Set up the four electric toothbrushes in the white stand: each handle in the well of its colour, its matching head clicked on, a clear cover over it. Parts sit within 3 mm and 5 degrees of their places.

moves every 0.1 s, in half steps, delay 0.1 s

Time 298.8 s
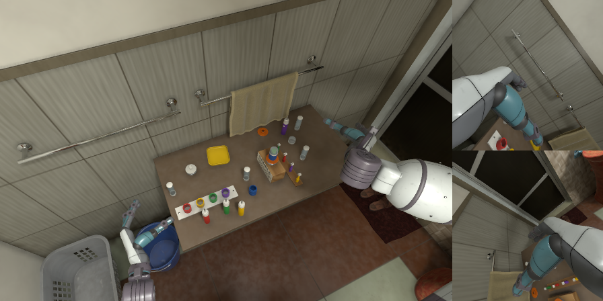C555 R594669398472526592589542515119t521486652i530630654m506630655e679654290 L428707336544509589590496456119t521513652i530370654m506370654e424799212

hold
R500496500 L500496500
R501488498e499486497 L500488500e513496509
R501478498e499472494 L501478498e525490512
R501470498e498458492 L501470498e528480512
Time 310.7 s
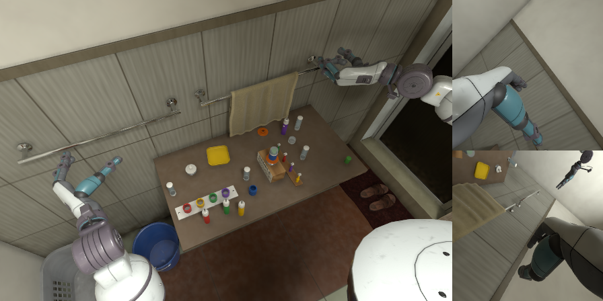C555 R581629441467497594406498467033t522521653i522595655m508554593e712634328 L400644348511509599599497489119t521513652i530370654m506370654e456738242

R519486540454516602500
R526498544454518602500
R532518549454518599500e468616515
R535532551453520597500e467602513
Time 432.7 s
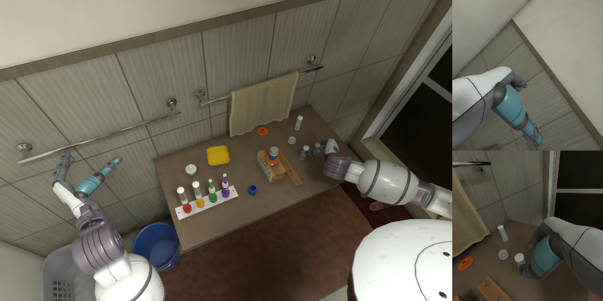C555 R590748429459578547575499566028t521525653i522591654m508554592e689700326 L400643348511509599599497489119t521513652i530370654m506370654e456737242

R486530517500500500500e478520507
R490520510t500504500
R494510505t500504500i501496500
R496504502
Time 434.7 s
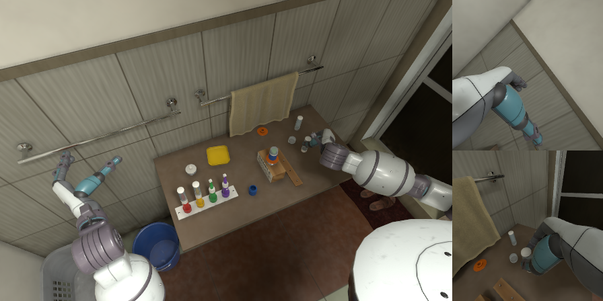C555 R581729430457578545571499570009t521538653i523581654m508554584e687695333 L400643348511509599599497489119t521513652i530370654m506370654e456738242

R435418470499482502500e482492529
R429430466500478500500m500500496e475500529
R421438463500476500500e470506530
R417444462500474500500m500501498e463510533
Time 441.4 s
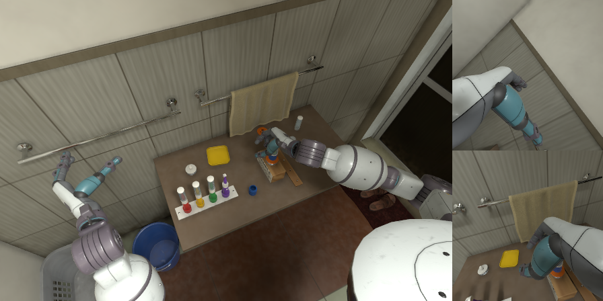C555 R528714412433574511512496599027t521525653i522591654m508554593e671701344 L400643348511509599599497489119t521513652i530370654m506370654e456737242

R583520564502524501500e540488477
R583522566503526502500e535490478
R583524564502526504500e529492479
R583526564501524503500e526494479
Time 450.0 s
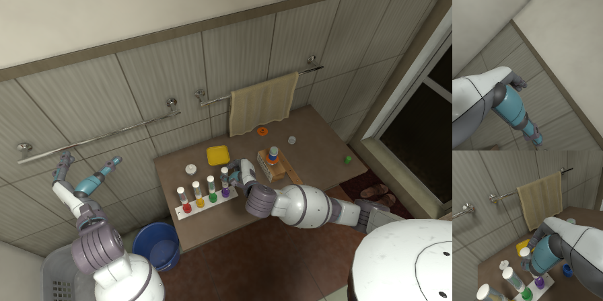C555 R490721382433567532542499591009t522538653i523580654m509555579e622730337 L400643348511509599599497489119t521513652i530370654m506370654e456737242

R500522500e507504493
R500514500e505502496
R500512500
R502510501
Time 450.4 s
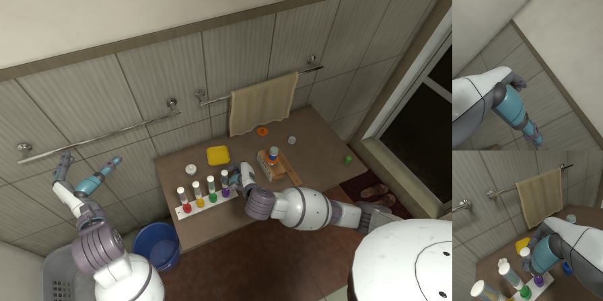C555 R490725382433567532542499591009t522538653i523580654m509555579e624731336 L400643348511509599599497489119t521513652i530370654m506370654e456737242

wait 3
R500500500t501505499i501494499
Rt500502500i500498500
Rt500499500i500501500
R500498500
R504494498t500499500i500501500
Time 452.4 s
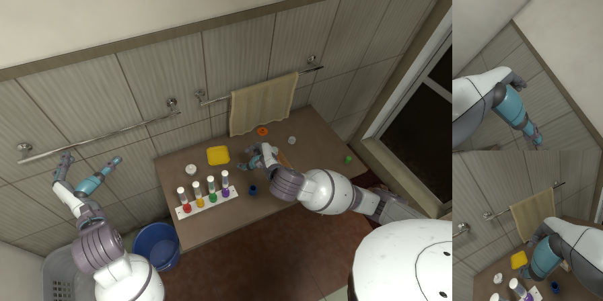C555 R509698388432567532542499591037t521519653i521598655m509555593e636721346 L400643348511509599599497489119t521513652i530370654m506370654e456738242

R511484505
R503494502
hold
hold
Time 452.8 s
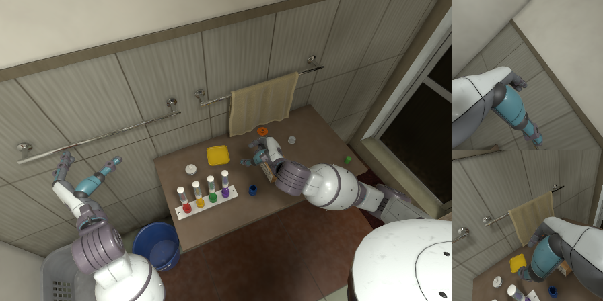C555 R511695389433567532542499591038t521518653i521598655m509555593e636720347 L400643348511509599599497489119t521513652i530370654m506370654e456737242

R500500500
hold
hold
hold
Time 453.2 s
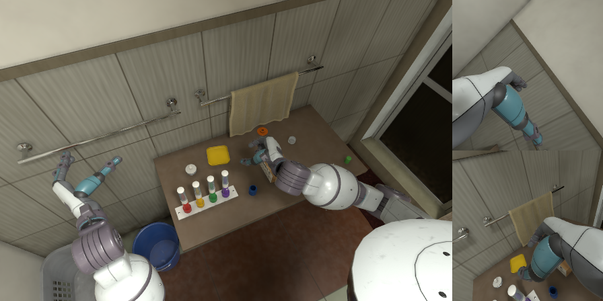C555 R511695389433567532542499591038t521518653i521598655m509555593e636720347 L400643348511509599599497489119t521513652i530370654m506370654e456737242

hold
hold
hold
hold
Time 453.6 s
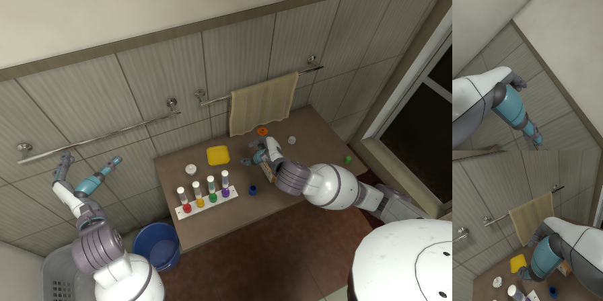C555 R511695389433567532542499591038t521518653i521598655m509555593e636720347 L400643348511509599599497489119t521513652i530370654m506370654e456737242

done
